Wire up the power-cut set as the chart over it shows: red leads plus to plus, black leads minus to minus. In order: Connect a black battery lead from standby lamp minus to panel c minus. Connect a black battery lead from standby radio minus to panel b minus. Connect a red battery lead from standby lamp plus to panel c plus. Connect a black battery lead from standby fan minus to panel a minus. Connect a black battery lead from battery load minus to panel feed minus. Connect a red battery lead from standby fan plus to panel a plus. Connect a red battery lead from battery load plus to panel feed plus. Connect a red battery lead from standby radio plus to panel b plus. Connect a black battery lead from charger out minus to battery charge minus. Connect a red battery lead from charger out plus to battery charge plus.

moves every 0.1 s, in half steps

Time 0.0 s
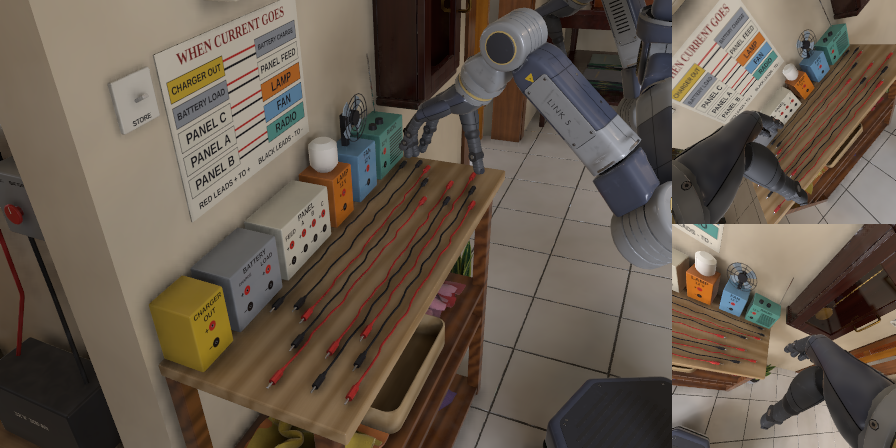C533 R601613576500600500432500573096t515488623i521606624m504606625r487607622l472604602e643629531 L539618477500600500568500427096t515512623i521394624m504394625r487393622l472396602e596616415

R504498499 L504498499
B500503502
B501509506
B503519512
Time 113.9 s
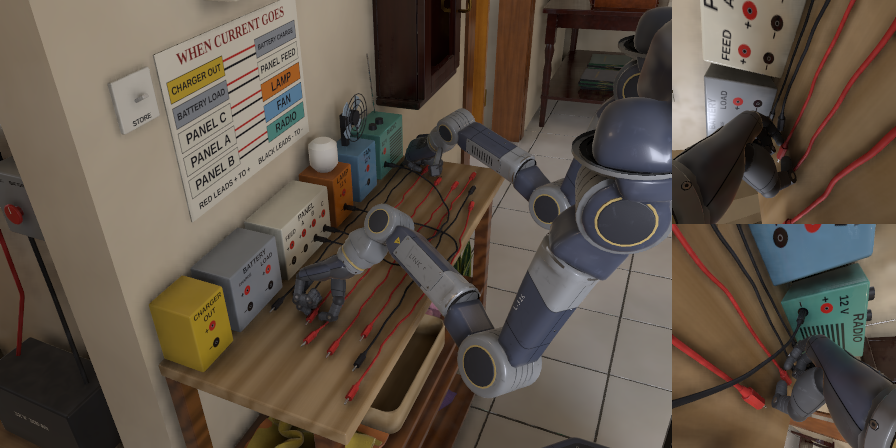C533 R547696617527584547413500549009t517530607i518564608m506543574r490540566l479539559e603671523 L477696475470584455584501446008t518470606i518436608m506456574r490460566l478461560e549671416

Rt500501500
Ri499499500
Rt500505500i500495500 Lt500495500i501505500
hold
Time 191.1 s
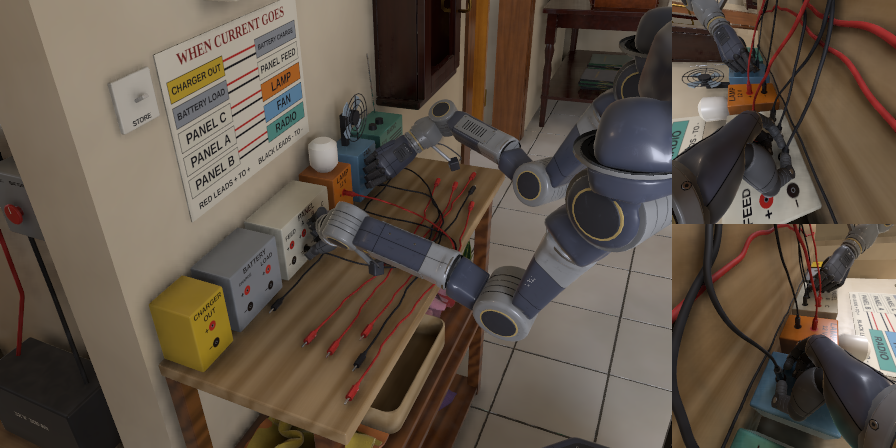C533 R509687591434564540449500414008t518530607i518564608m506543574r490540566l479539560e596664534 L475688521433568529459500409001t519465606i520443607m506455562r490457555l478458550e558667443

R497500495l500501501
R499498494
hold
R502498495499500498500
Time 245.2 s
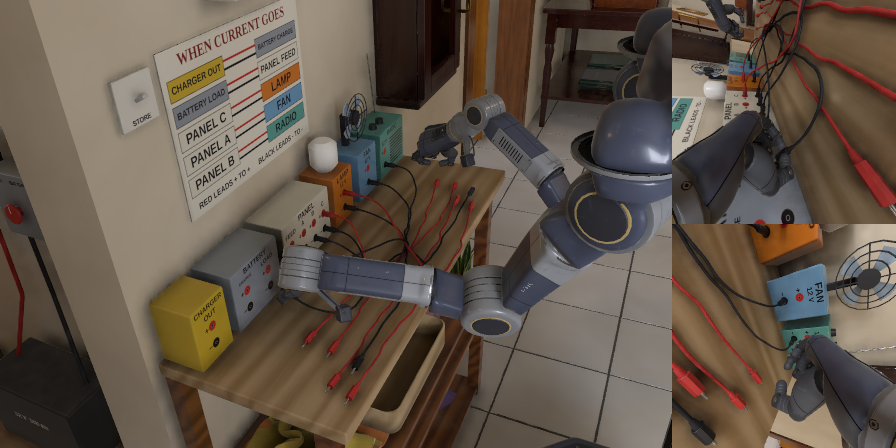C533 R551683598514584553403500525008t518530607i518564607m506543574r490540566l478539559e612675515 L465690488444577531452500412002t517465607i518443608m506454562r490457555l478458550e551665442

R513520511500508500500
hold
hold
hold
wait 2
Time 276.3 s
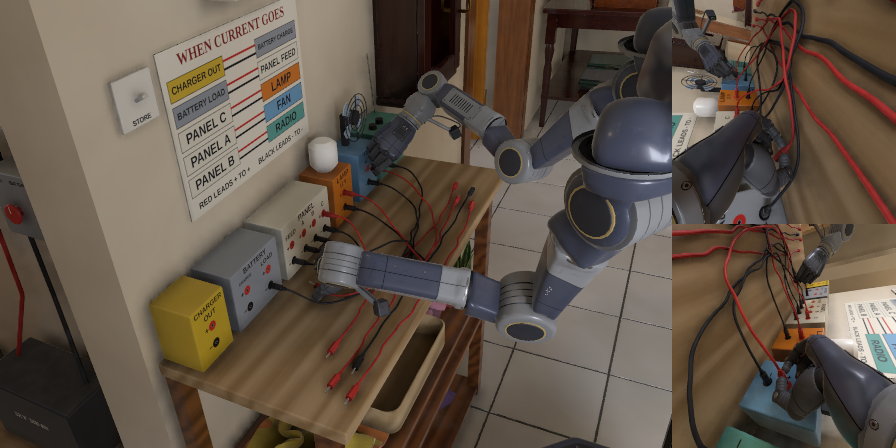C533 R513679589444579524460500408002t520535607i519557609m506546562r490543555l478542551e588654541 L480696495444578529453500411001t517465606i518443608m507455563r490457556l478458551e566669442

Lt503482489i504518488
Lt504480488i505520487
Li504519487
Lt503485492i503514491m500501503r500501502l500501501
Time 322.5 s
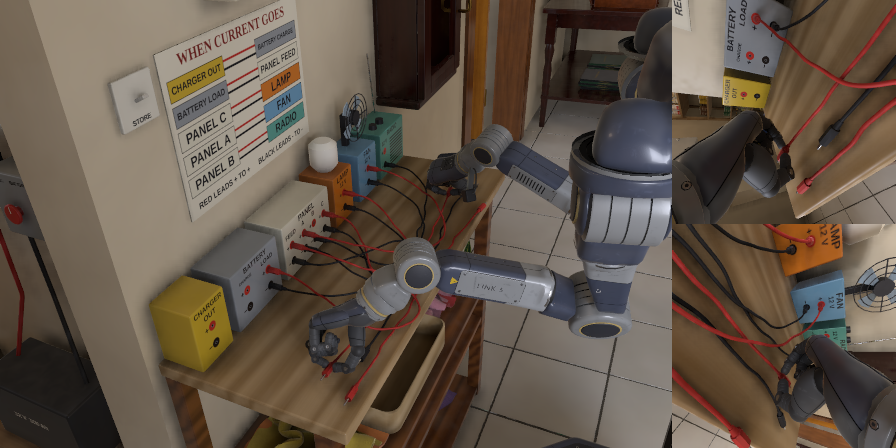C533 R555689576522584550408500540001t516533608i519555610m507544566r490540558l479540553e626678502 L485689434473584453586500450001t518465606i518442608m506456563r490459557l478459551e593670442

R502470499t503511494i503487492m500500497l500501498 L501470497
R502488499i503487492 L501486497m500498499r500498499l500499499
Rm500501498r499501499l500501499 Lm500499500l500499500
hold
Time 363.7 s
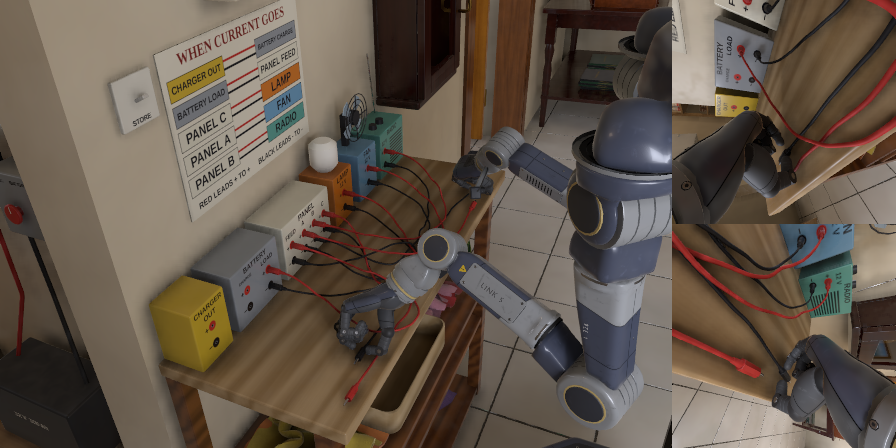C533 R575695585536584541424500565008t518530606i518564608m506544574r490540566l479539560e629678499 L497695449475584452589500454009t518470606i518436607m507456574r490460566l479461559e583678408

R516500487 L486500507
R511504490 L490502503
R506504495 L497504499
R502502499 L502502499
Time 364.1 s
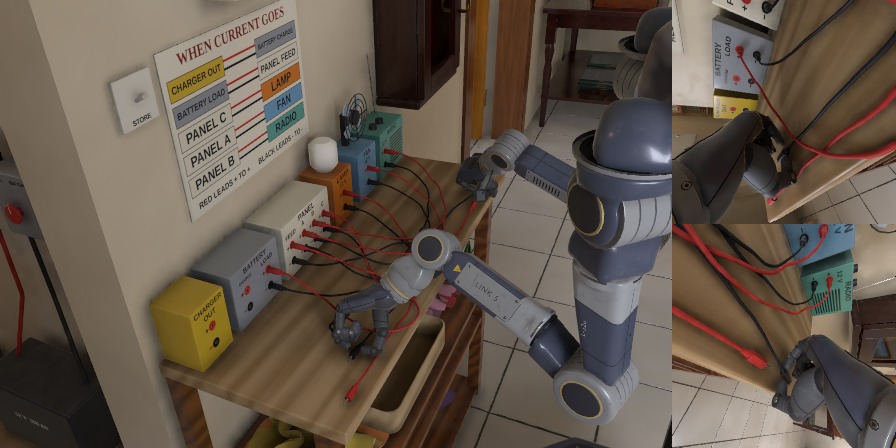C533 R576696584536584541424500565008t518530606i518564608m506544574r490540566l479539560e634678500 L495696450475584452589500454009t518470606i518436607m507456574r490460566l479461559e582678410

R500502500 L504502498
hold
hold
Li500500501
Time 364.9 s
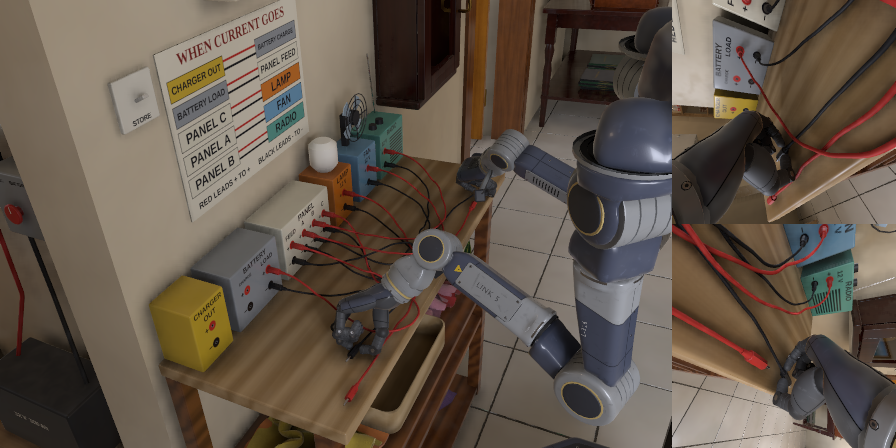C533 R576696584536584541424500565003t517534606i518561608m506543574r490540566l479539560e634678500 L496696450475584452589500454003t517466607i518439608m507456574r490460566l479461559e582678410

R502502499i501495500 Li501505500
Lt500501500i501505500
Rt500500499i500497499 Lt500500499i500503499
Rt501508494i501491494m500500497r500501498l500501498 Lt501491494i502509494m500500497r500499498l500499498
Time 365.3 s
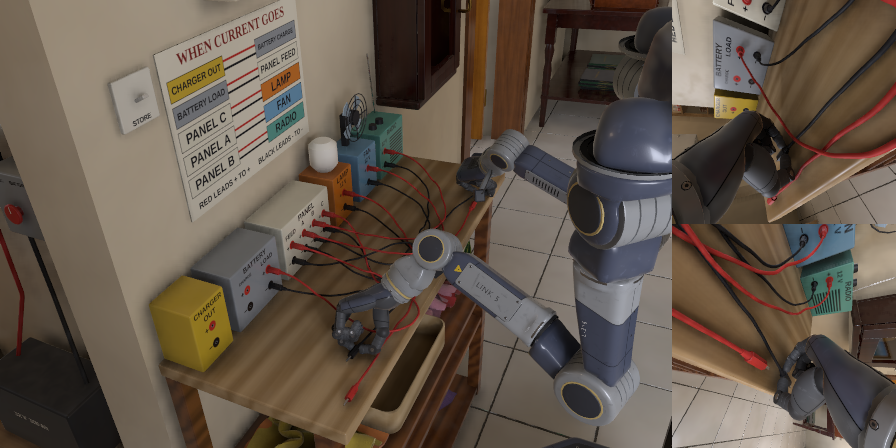C533 R576696584536584541424500565002t517535606i518559607m506543574r490540566l479539560e634678500 L496696450475584452589500454002t517466606i518442608m507456574r490460566l479461559e582678410

R504496498t502516490i503485490r500500497l501500497 L504498498t502483490i503514490r500500497l501500497
R502488499t503518489i504484490m501500497r500500497l501500497 L502488499t503482489i504516489m500500497l501499497
R502474499t502518490m500500497r500500497l501501497 L502474499t502482490i503517490m500500497r500500497l501499498
R502466499t502514493i503488494m500500497r500500497l501501497 L501466497t501486493i502513493m500500497r500500497l501499498
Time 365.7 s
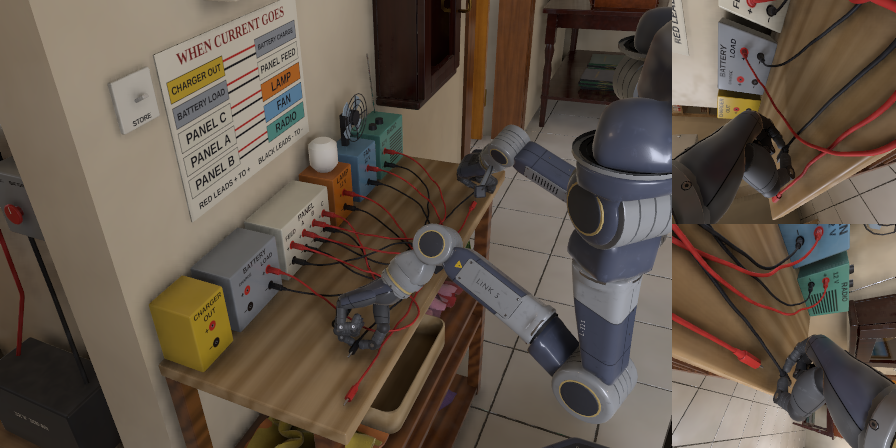C533 R576693584536584541424500565001t518535606i519558607m506544570r490540562l479540556e632678500 L496693450475584452589500454001t518465606i519442608m507456570r490460562l479460556e582678411

R502460499t501509495i502492497m500500497r500500497 L501460497t500491496i501509496m500500497l500500498
R502460499m500500497r500500497l500500498 L502460499i500508495m500500497r500500497l500500498
R502474499m500500497l500500498 L502474499i498509494m500500497l500500498
Rt502507496m500500497r500501497l500500498 Lm500500497r500499497l500499498
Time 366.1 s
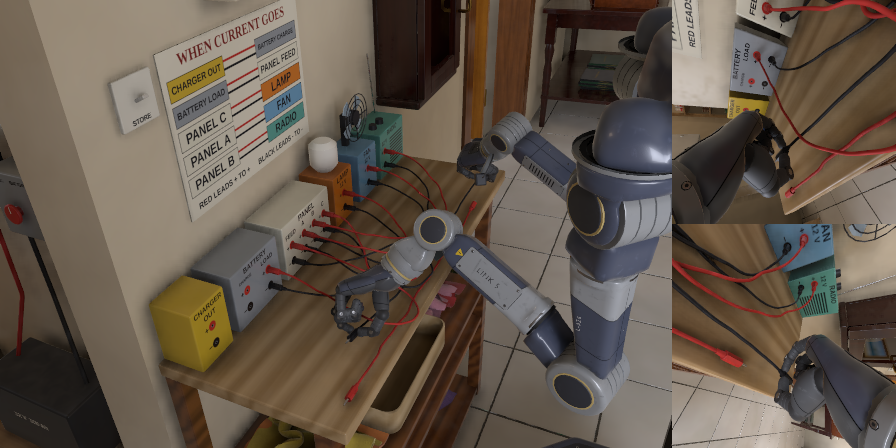C533 R576686584536584541424500565000t517536606i520558608m506544566r490540559l479540553e627678499 L496686450475584452589500454001t517465606i519442608m507456566r490460559l479460553e581678414

hold
Ri500492495m500501498l500501498 Lt502492496i501509495m500500497l500499498
Lm500499498r499499499
Rt502508496m500501498r500501499
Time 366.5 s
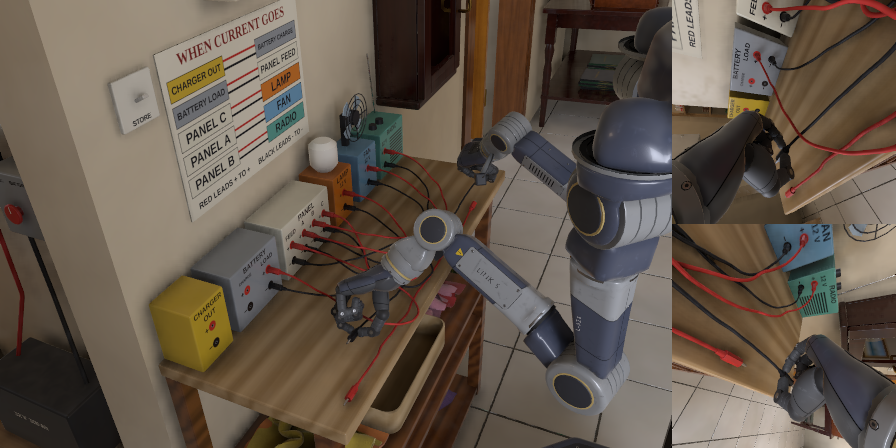C533 R576687584536584541424500565001t518535606i518557607m506545564r490541557l478541551e627678499 L496686450475584452589500454001t518465606i519442608m507455563r490459557l478459551e581678414

hold
Lt501491495r500499499
R504498498500498500500r499502499l500501500 L504496495498500501500
R506494499504492498500 L514490488493500504500
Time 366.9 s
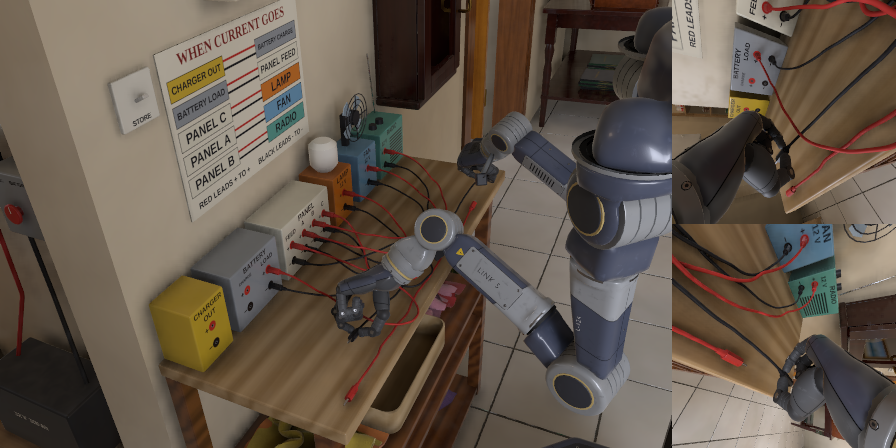C533 R576686584536584542423500564001t518535606i518557607m506545562r490543556l478542551e627678499 L496686450474583451589500454001t518465606i519443608m507455563r490458556l478459551e581678414

R512490498507482496500 L529484478486500507500
R518488495511474494500 L551482464481500510500
R529486491514472493500 L569482455481500510500t502490495i502510494r500499500
R550482478517480489500e614482510 L580484454482500509500t502488493i503512492
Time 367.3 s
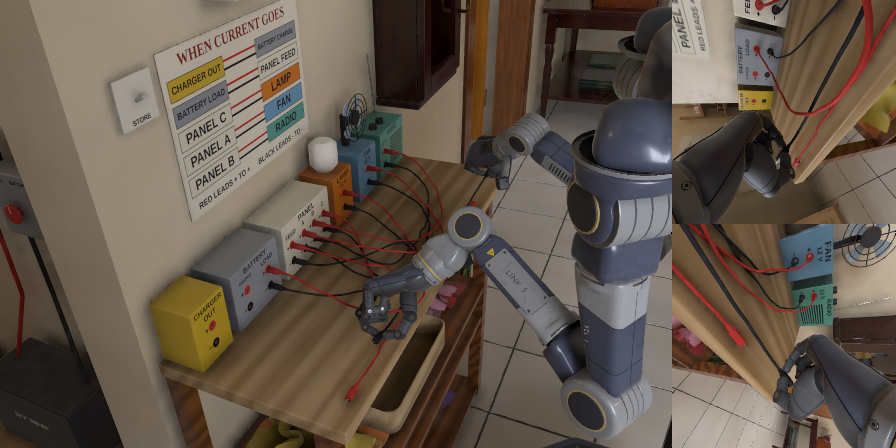C533 R581684583531577555413500549001t519535606i518557607m506545562r490543556l478542551e639677500 L508682442468574441588500453001t519465606i519443608m507455563r490457556l478459551e583678403

R566476466522488486500t501510495i502491495e639464515 L575482458482500509500t502485492i503514491e494488424
R563466460525490487500t501512494i502489494 L555466467481504510500t501483490i503515490e486492451
R537456458526490489500t501514492i502487493 L524452481479510511500t501481488i504516489
R488442464522486491500t501516490i503486491 L485444497481516510500t501480487i504518488
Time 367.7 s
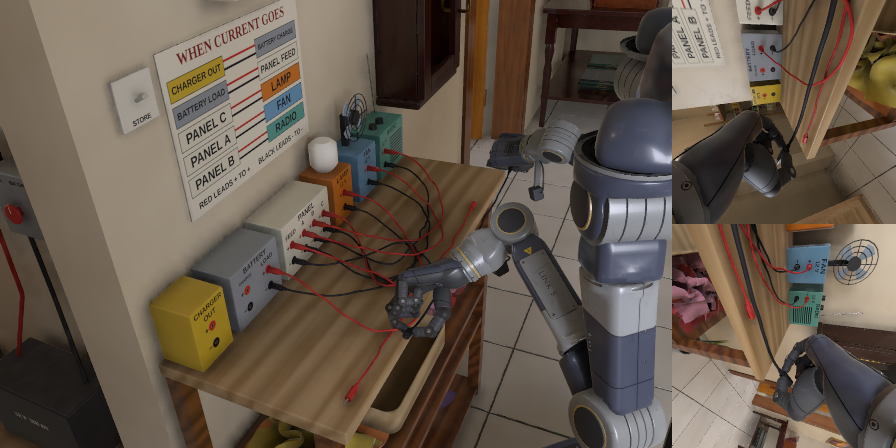C533 R591676576532564569410500543001t519535606i519557607m506545562r490543556l478542551e665669502 L517675436460563434586501449001t520465607i519443607m507455563r490457556l478459551e582676391

R446440465516482492500t502518489i503484489 L456448507486522507500i503517488
R424456454509476495500t502518489i500483488 L450466508493526504500t500485491i503513492m500500499r500500499l500499500
R421474440504472498500t503514493i502487492 L455482505498532501500t499484490i503515491
R424486432502472499500t502509496i502491495m500501499r500501499l500500499 L458490502500534500500t500482488i504516489
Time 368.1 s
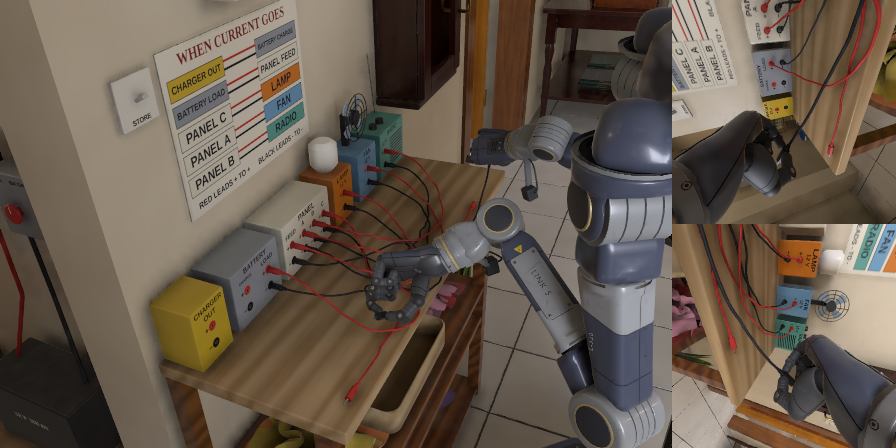C533 R574666565519557580403500524000t518536605i518557607m506545562r490543556l478542551e656673506 L506666438444558441573499431001t520465607i519443607m507455562r490457556l478458551e583676394

R426494428500474500500t501507497i501493496r500500499 L457494500500534500500t500480487i504517488
R426498428500474500500 L455496501500534500500
R423498430500472500500m500500501l501500500 L454496502501534502500
R423498430500472500500 L454496504503534501500
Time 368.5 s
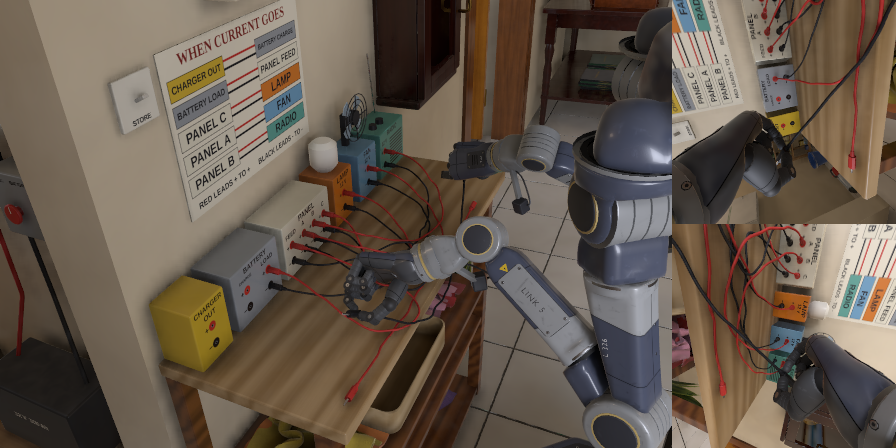C533 R557666549503557582400501504001t518536606i518557607m506546562r490543555l478542550e646676507 L495665439431557456553499415001t520465607i519443607m507455562r490457556l478458551e586676392

R425496431499472503500t501508496i502492495r500500501 L454498502502534499500
R427496430499472503500i502493496l500500501 L454496502500534500500
R425496431500472500500 L454494502501532502500
R425496431500474500500 L453496500500532500500
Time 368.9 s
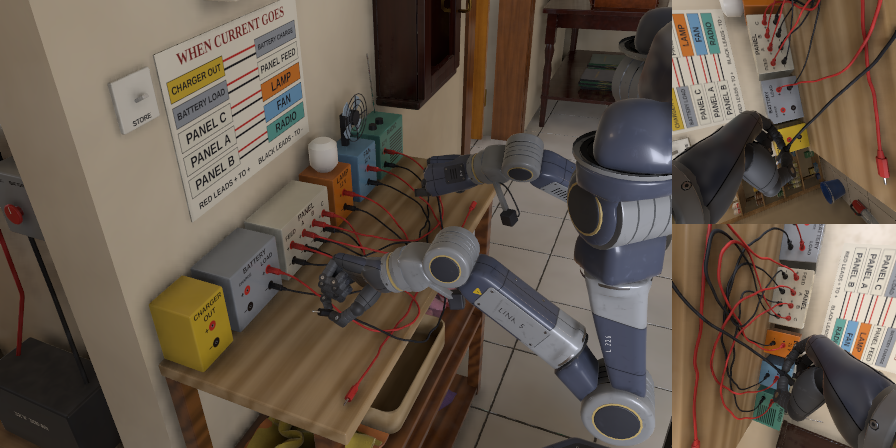C533 R539665534486557581401501483001t518536606i520557607m506546563r490543556l478542551e635678504 L484665440423558474531499405001t520465607i519443607m507455562r490457556l478458551e586677401

R425496431498474501500 L453498500500534500500
R425498431498472501500 L454498504500534500500e457494629
R425498431500472500500i501492495 L454496504501534502500e435482626
R426496433500472500500t501509496i501491495 L454496504501534502500e421474600
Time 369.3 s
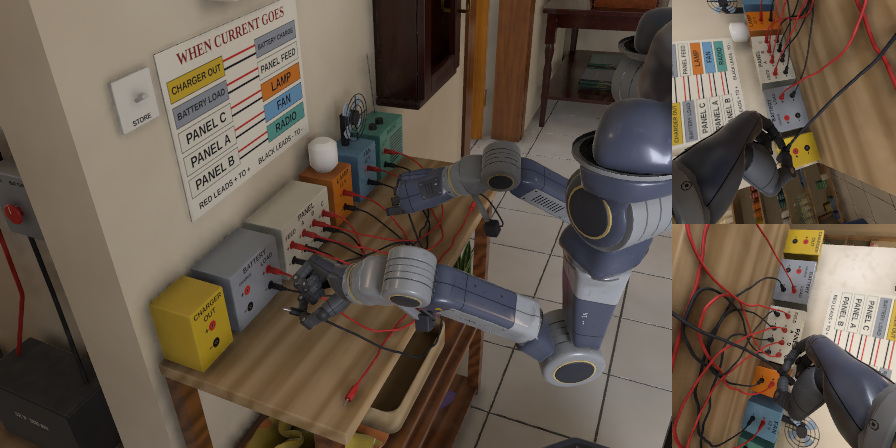C533 R522665519471557577407501464001t518536606i520557607m506546563r490543556l478542551e623678499 L473665441419558495507500400001t520465607i519443607m507455562r490457556l478458551e577676426

R426496433499472503500t501508496i500492495 L455500501500534500500e414470568
R425496431499472503500t501510495i500490494e451490471 L458506502500534500500e416470542
R425496431500472500500t501512494i501488493 L459512503500532500500e420470524
R426496433500472500500t502514492i503486491 L451526505499530494500t499481487
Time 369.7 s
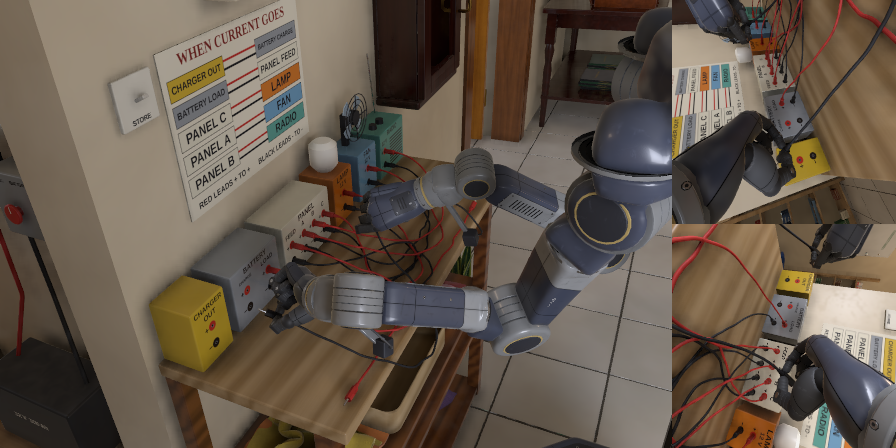C533 R504664503456557569416501445001t518536606i519557607m506546563r490543556l478542551e612676493 L463667443420558515482500402001t520465607i519443607m507455562r490457556l478458551e559670437

R425498435498472501500t502516491i503485490 L446542508495528487500t498485490i503514492
R424502436498472501500t502518489i502483488 L449558511493526483500t497489493i502510495m500499499l500500499
R423508439498472501500i503483488 L455568513493524483500i502510494
R425520442497468499500t502519489i503482488 L457570513493522483500t500487492i503513492m499500500l501500500
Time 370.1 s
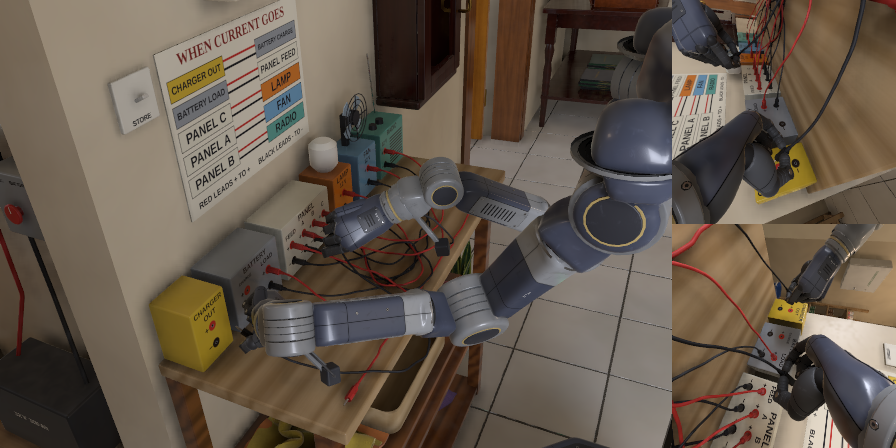C533 R486665489442558558430501429000t518536605i519557607m506546563r490543556l478542551e600671490 L452681446432569527463500407002t517465606i518442608m507454561r490457555l478458550e543663436

R425532447496466497500 L462562513493518483500t501485491i503515490m500501501
R426542453495466496500 L471544513495508487500t502483489i504517488l500500501
R432546461495468494500 L480526513494502489500t502481488i504518487
R450538474494474497500 L486512512496500493500
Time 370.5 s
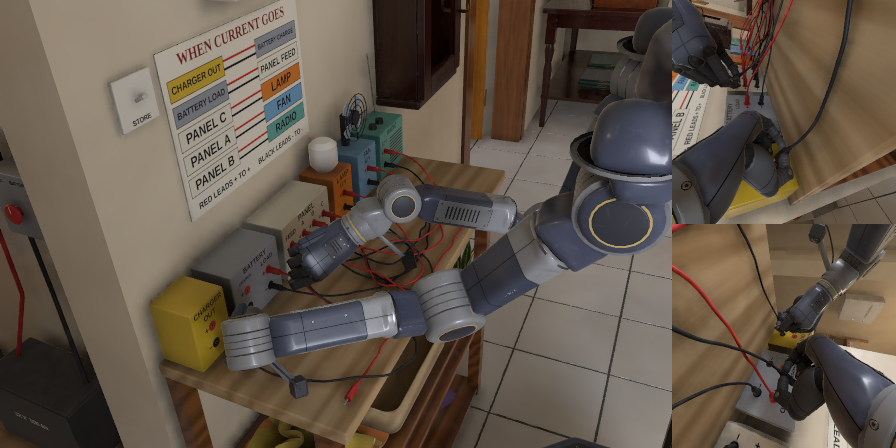C533 R470675478433562541448501414000t518536606i519557608m506546563r490543556l478542551e589666490 L445690448441576528457500410001t516465606i519442608m507455562r490457555l478458551e533658432

R469526484495482498500 L492506506498500496500t502486491i503515490
R488514495 L499502503t502490494i502511493m500499499r499499499l500500499
Rt502516491i503483489 Lt502492495i502509494
Rt502512494i503487492m500500499r500500499l500500499 Ll501500500
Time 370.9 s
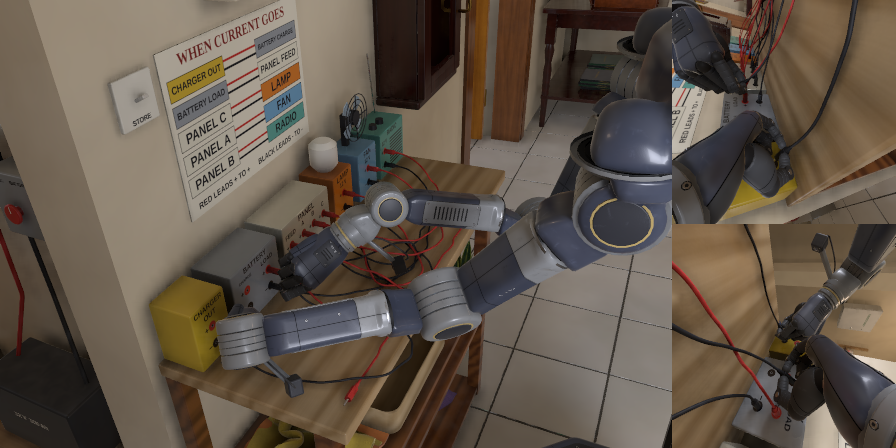C533 R467677476431563536453500412000t518536606i519557608m506546563r490543556l478542551e586664491 L444691449442577528457500410001t517465606i520443608m507454562r489456555l477458550e532656432

Rt501508497i501491495 Lt501492496m500500501r500500501
hold
Rl501500500
Rm500500501
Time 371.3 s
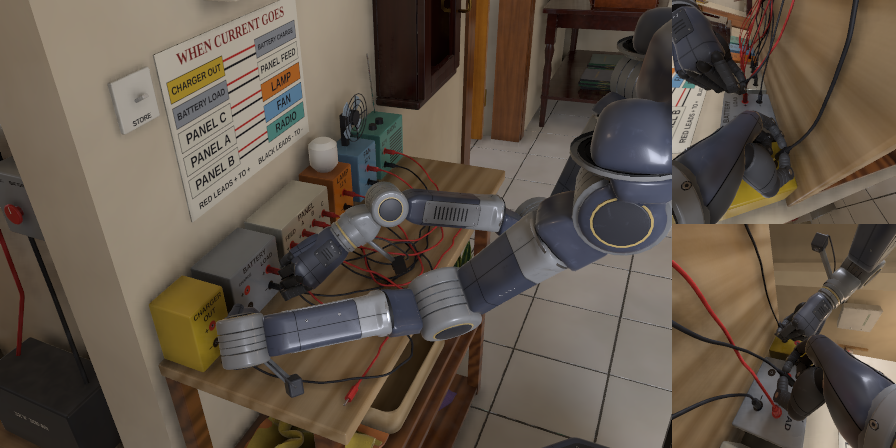C533 R467677476431563536453500412001t518536606i518557608m506546562r490543555l478542550e586664491 L444691449442577528457500410001t517465606i520443608m507454563r490456556l478458551e532656432

L503498501
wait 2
L504498503
hold
L504496503
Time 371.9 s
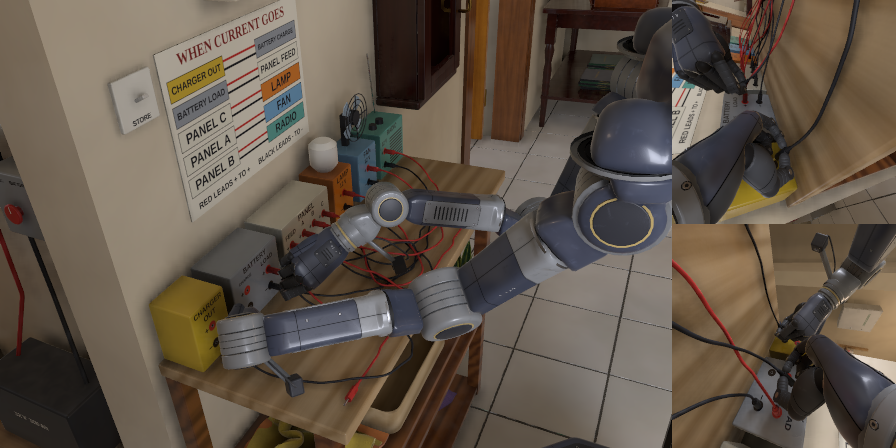C533 R467677476431563536453500412001t518536606i518557608m506546563r490543555l478542550e586664491 L445691449442577528457500410001t517465606i520443608m507454563r490456556l478458551e532656432

hold
L503498501
hold
L498498501497494495500
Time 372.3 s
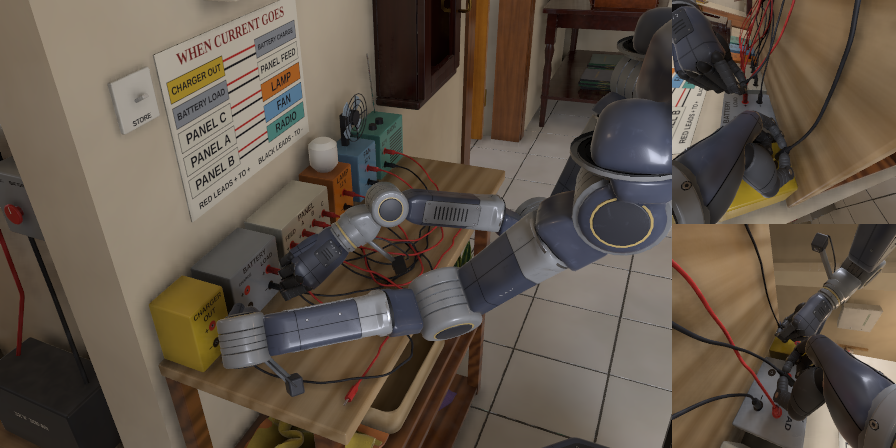C533 R467677476431563536453500412001t518536606i518557608m506546563r490543555l478542550e586664491 L445691449442577527458500409001t517465606i520443608m507454563r490456556l478458551e532656432

L490496503493484488500t502492496e490486512
L489496506494486489500
L493498508
L497502506
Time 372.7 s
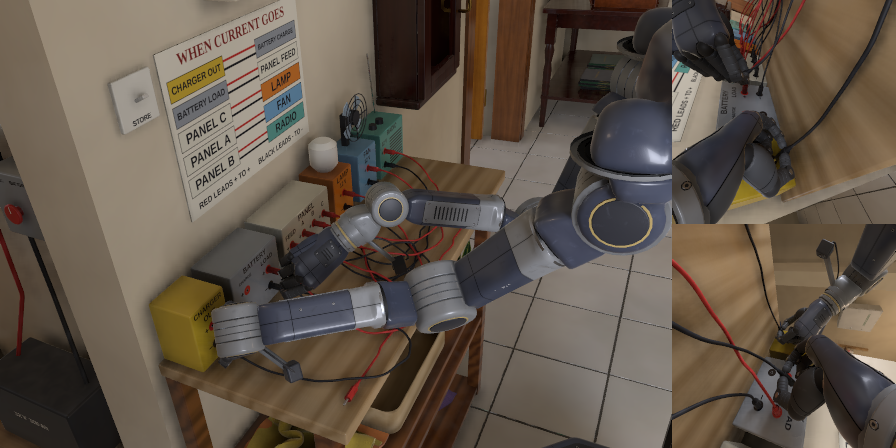C533 R467677476431563536453500412001t518536606i518557608m506546563r490543555l478542550e586664491 L442691450445581521465500407001t518465606i520443608m507454563r490456556l478458551e530654434

L497500506
L498500505
L499498503
L499492503501500502500
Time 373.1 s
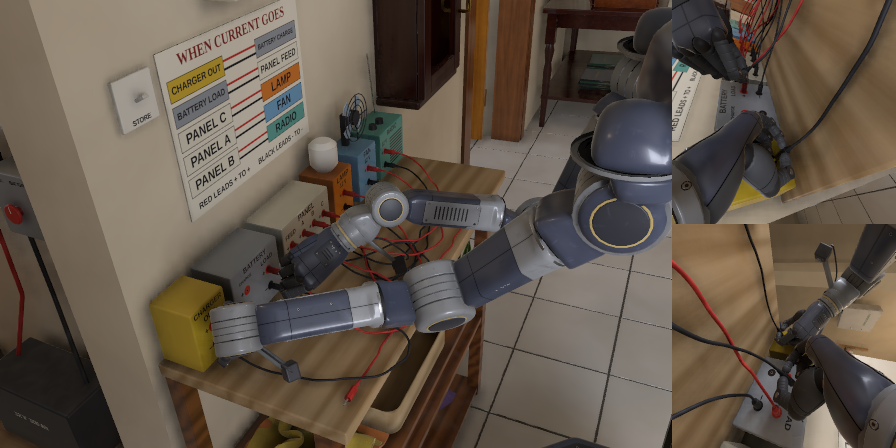C533 R467677476431563536453500412001t518536606i518557608m506546563r490543555l478542550e586664491 L441692451445581521464500407001t518465606i520443608m507454563r490456556l478458551e530654434

R503498501 L500486500502500504500
Re498498492 L502484499502498504500
L500484500503498505500t502490496i501510493
L498488501t502488495i501512492
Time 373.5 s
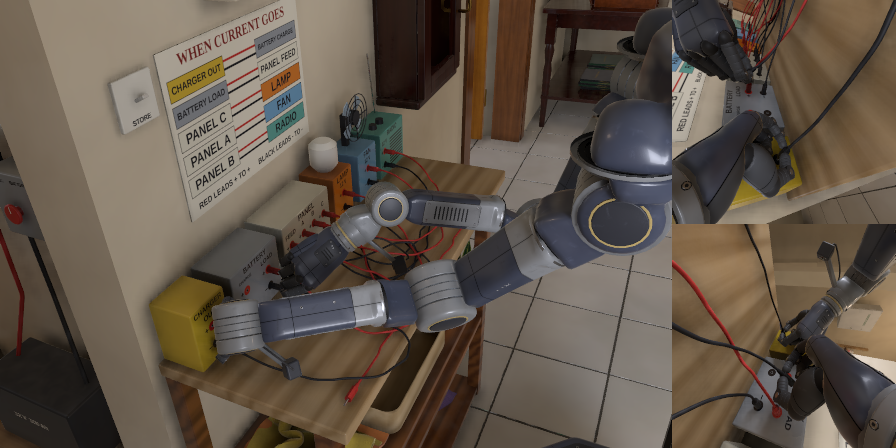C533 R467677476431563536453500412001t518536606i518557608m506546563r490543555l478542550e586664490 L441689451443579522465500406001t518465606i521443608m507454563r490456556l478458551e530654434

L498492501t503486493i501514490
Lt503484491i501516488
Lt503482489i503517488
Lt503480488i504518488
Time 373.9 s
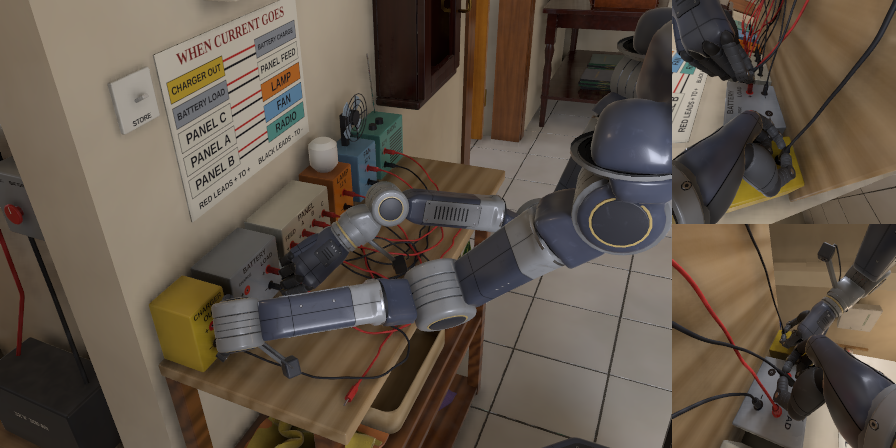C533 R467677477431563536453500412001t518536606i518557608m506546563r490543555l478542550e586664490 L441689451443579522464501407002t519465607i519443607m507454563r490456556l478458551e530654435

L498496496
hold
Lt502480487
hold
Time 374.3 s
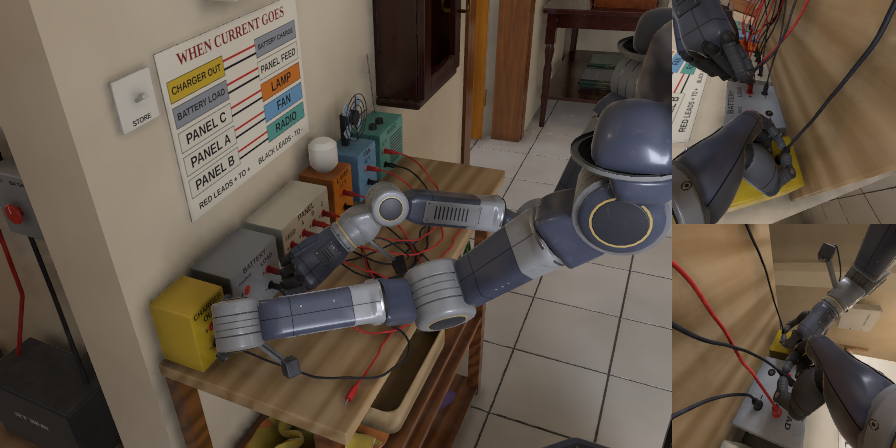C533 R467677476431563536453500412001t518536606i518557608m506546563r490543555l478542550e586664490 L441689451443579522464501407002t519465607i519443607m507454563r490456556l478458551e530654434

L499496498502498508500
L498496501504498516500
L496496505507498521500
L493496504509500522500
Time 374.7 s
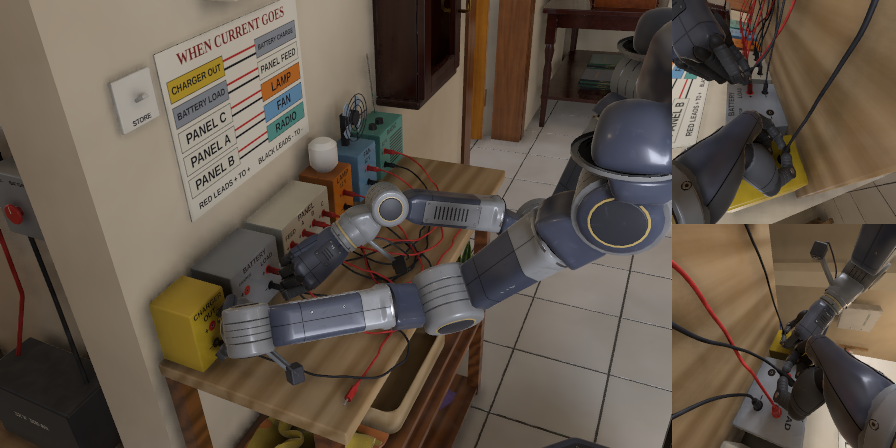C533 R467677476431563536453500412001t518536606i518557608m506546563r490543555l478542550e586664490 L440688452434571525465500406002t520465607i519443607m507454563r490456556l478458551e533657435

L491496505507500517500
L489496508
L485496510
L485498510
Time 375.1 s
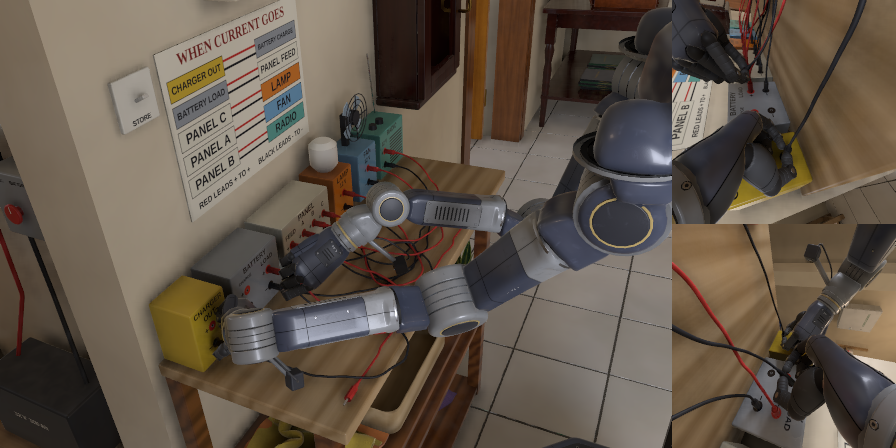C533 R467677476431563536453500412001t518536606i518557608m506546563r490543555l478542550e586664490 L439688452431568526465500406001t521465607i519443606m507454563r490456556l478458551e534657435

L485498510
hold
L492500506
Ri502490494r500500501l500500501 L492500506
L494500505
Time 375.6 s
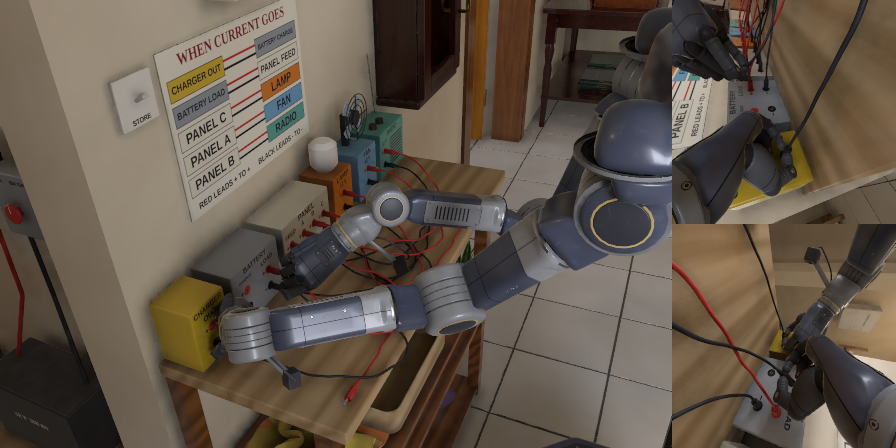C533 R467677476431563536453500412001t518536606i518557608m506546563r490543556l478542551e586664490 L438688453431568526465500406001t521465607i519443606m507454563r490456556l478458551e533657435

L497500504t499480487i503516491
L499500503
hold
hold
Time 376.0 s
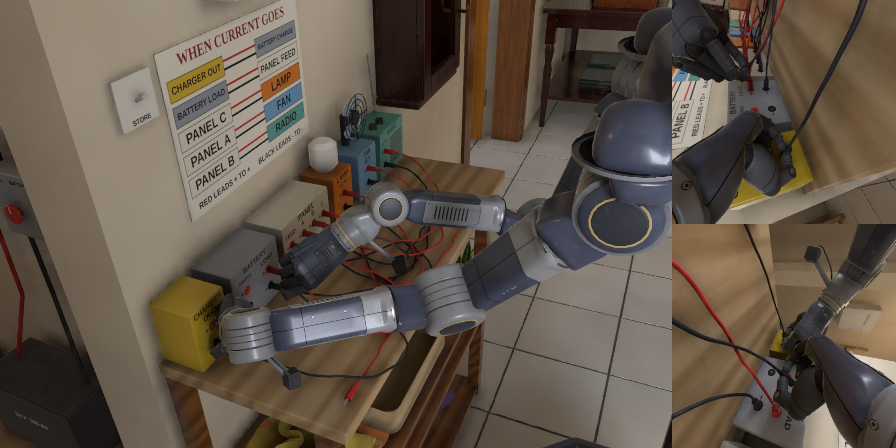C533 R467677476431563536453500412001t518536606i518557608m506546563r490543556l478542551e586664490 L438687453431567526465500406001t520465607i519443606m507454563r490456556l478458551e534657435

L498502505
Lt500482489i503515491
Lt500491495i501507496
L499500503t500501500i501500500
L501498502t500502500i500498500
L503498501t500503500i500497500
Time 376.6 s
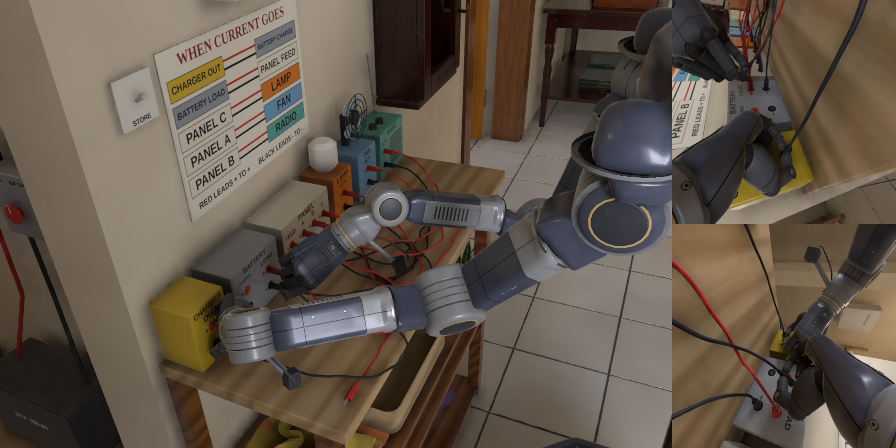C533 R467677476431563536453500412001t518536606i518557608m506546563r490543556l478542551e586664490 L438687453431567526465500406003t520466607i519443606m507454563r490456556l478458551e534657435

L508492498t500504501i499496500
L513484495t501503500
L522474491500496500500t499501500i499497501m500501504r500502503l500502503
L530466489502492499500m500501506r500501503l500501503e519508515
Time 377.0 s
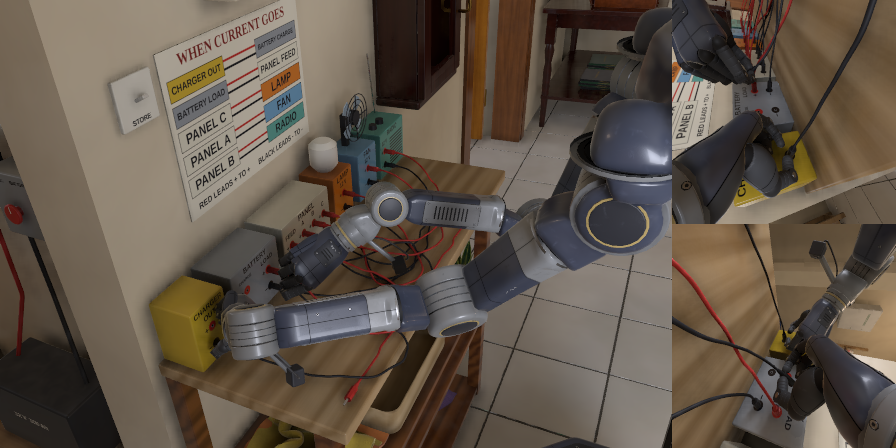C533 R467677476431563536453500412001t518536606i518557608m506546563r490543556l478542551e586664490 L440684451430567525466500406008t520470607i518439606m507455563r490457556l478458551e535658436

R496510493498500496500 L536460488503484496500t498500500i499498501m500500506r500501505l501502506
R487524484496500493500 L541460488502472495500m500500506r500501503l501501503
R475538477493500488500 L543462487501466493500m500501505r500503504
R465550473492500484500t500509496i502490493 L543466487503466492500m499501504r500502503l500500502
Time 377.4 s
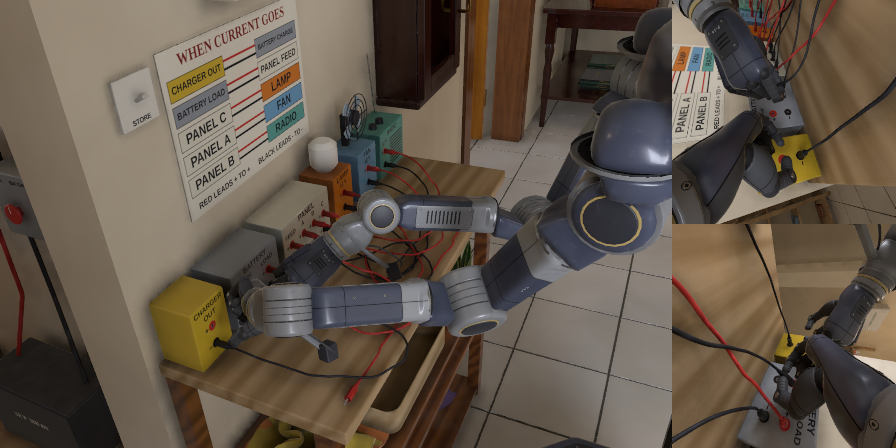C533 R464683473435568534453500412001t518536606i518557608m506546563r490543556l478542551e582661489 L448676448429569513484502401008t518469607i518437607m507456571r490459562l478460556e544662440

R467544484492500484500t501511495i503488492 L544474486503466492500r500501503
R474530498492500489500t501513493i503486490 L548482484502464495500m500500502
R482516509494500492500t501515492i503484489 L552488484502464495500m500500501r500500502l500500502e563522503
R491510509t502517490i504483487 L554494483502466495500e563522499
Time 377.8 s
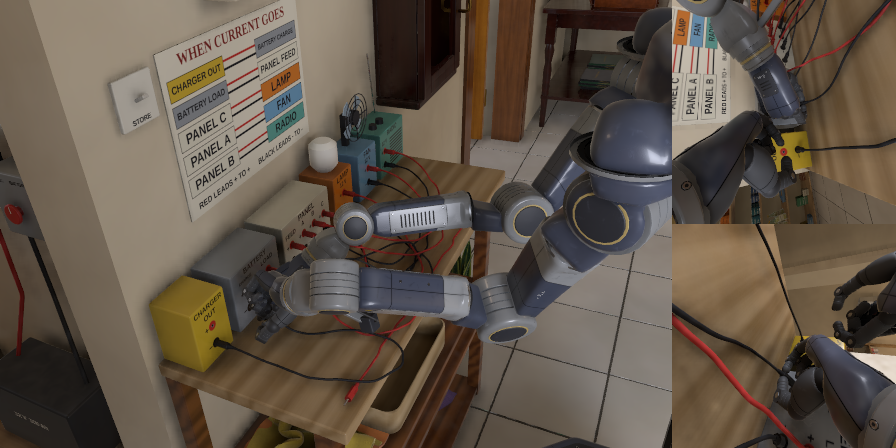C533 R458691471442576531453500412000t518536606i519557608m506546563r490543556l478542551e574653489 L458672444432573496511504401008t518470607i518437608m506456574r490460565l478460558e557668441

R496504505499500498500t501515492i503485489r500500499 L556498482503466492500
Rt501510495i502489492m500500499r500501499l500500499 L555500480503464492500l501501501
Rt501508497i502490494 L553498481502464495500
L553498481502466495500
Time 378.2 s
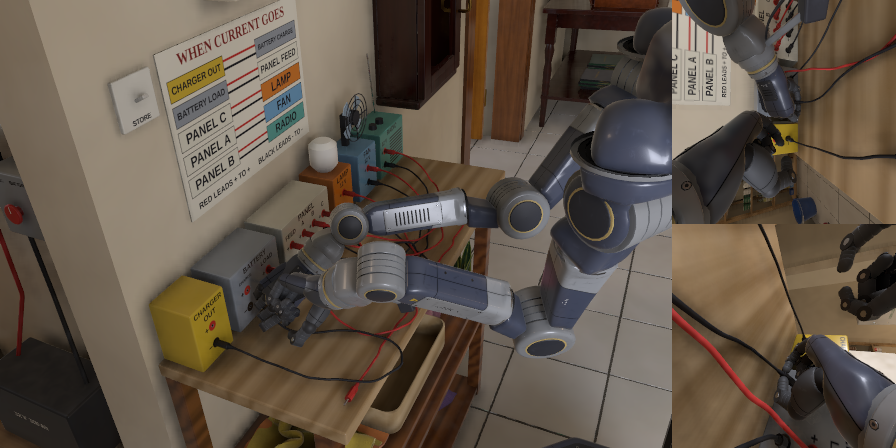C533 R457692472443576531453500412001t518536606i519557608m506546562r490544555l477542550e572651490 L470672439439576480537505407008t518470607i518437608m506456574r490460566l479461560e571673436

Rl501500500 L553500481503466492500
L553504481503466492500e547512457
L550508483501464493500
L548514484501464493500
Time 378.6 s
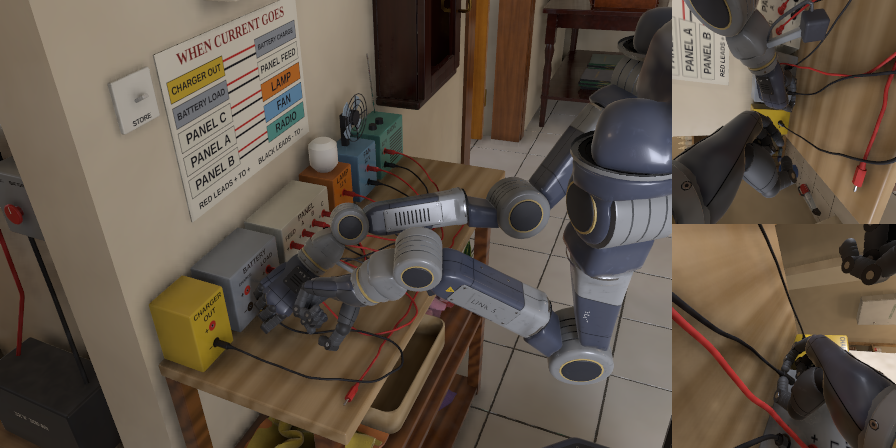C533 R457692472443576530453500412001t518536606i520557608m506546562r490544555l478542550e572651490 L482673434450580466560504420008t518470607i518437608m506456574r490460566l479461560e582676425

L544522484503464492500
L540528486503464494500
L536534488503464494500
L535538489503466494500
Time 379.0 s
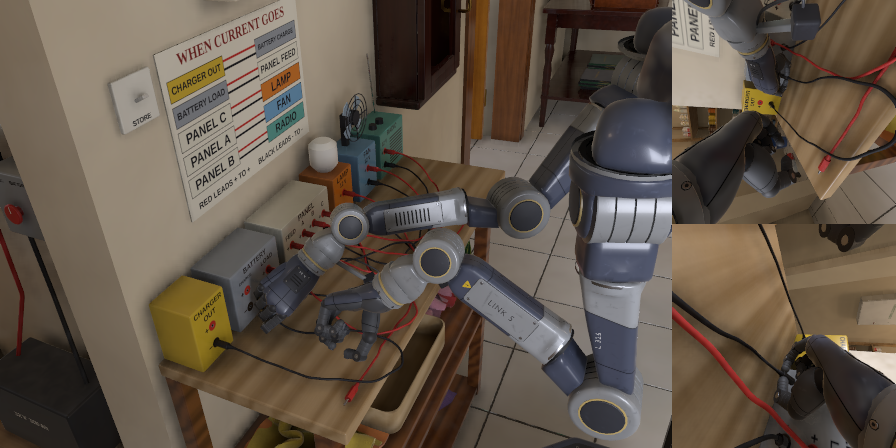C533 R457692472443576530453500412001t518536606i520557608m506546562r490544555l478542550e572651490 L490679430464582456579502439008t518470607i518437608m506456574r490460566l479461560e583677401

L529536491503470494500
L522528495503478496500
L514516497501488497500
hold
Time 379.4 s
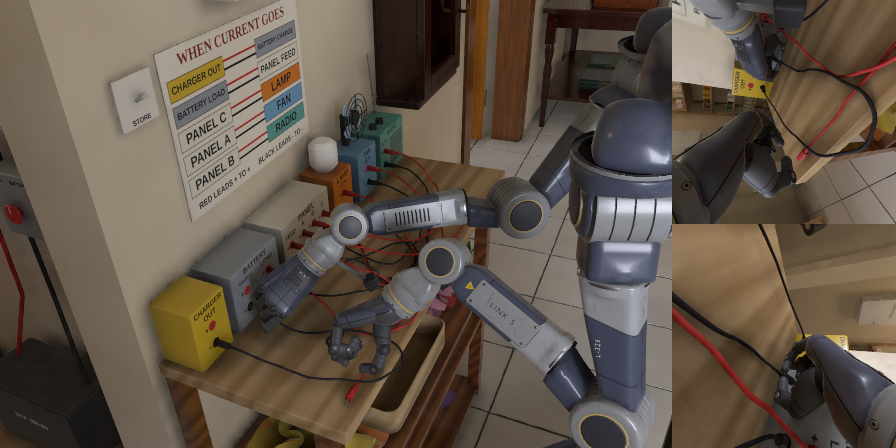C533 R457692472443576530453500412001t518536606i520557608m506546562r490544555l478542550e572651490 L495685429474584452588500452008t518470607i518437608m506456574r490460566l479461560e582676393

L503500501500498500500
hold
hold
hold
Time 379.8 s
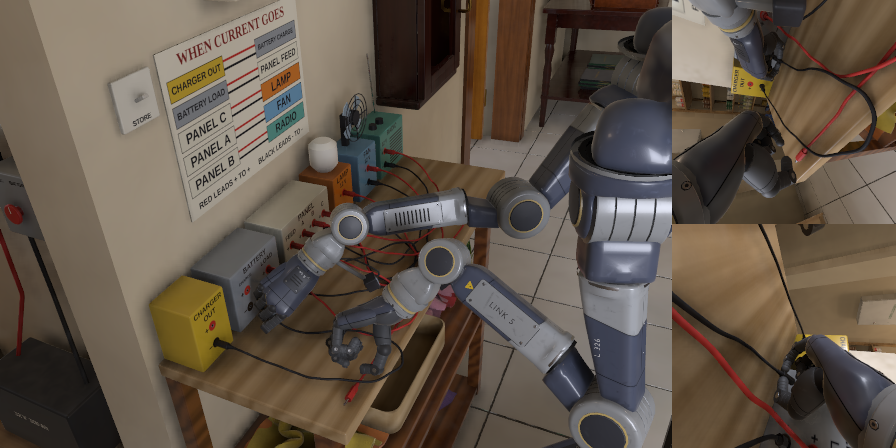C533 R457692472443576530453500412001t518536606i520557608m506546562r490544555l478542550e572651490 L495686429474584452588500453008t518470607i518437608m506456574r490460566l479461560e582676393

R498498505497502495500
R495500507494504492500
R493502508494506492500
R495502507495506491500
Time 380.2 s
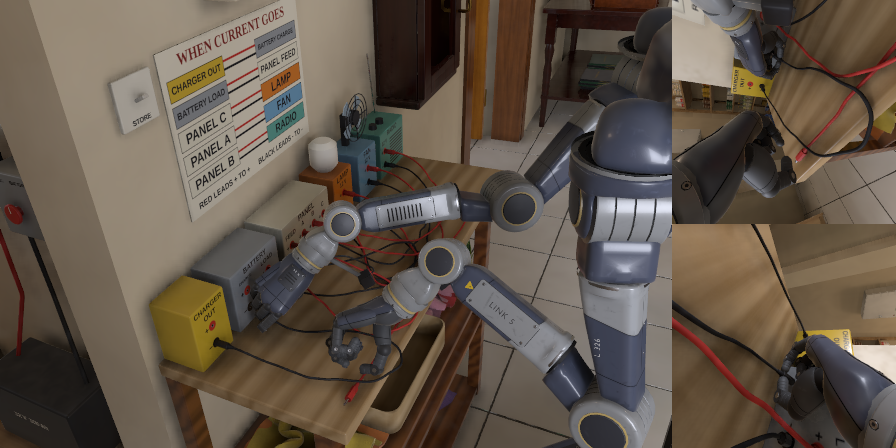C533 R455693473449581529450500413001t518536606i520557608m506546562r490544555l478542550e569648490 L495686429474584452588500453008t518470607i518437608m506456574r490460566l479461560e582676393

R494500505
R495500503499500498500
R495500503
R495500503
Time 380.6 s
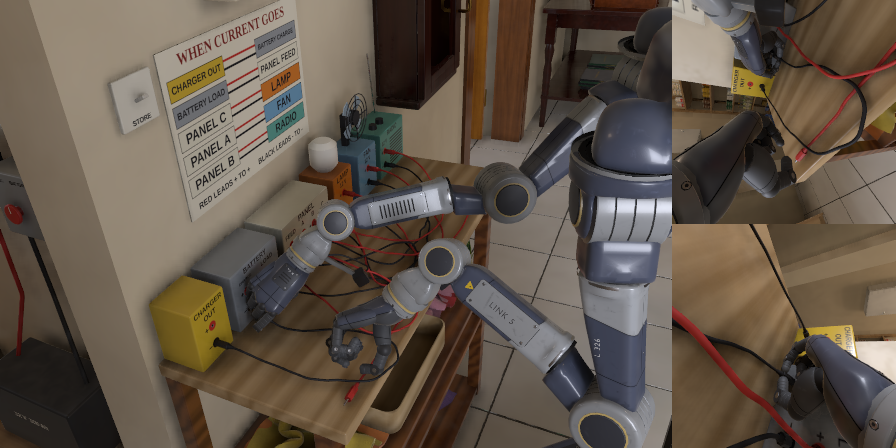C533 R454693474450582529450500414001t518536606i520557608m506546562r490544555l478542550e566644491 L495686429474584452588500453008t518470607i518437608m506456574r490460566l479461560e582676393

hold
R500498500t502509496m500500501r500499500
R503490501501500502500
R503482501503500505500
